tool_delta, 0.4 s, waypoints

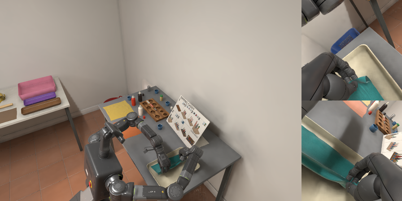R 213 1225 937, -1 100 1, -48 -2 87, 0, tips 15 43 122, 21 58 125, 4 57 125, -12 52 122, -28 54 109. L 54 1225 848, 1 100 -2, -48 2 88, 0, tips 16 -45 122, 21 -58 125, 4 -58 124, -12 -54 122, -27 -56 109. Base. Camera 1281, -1 58 81, 100 2 0

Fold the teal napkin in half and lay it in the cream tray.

R499480518t502509497i499492497m500497499r500500500l500500500 L500481519500500500500t501491496i499509497m500503499r500500500l500500500 B500500500
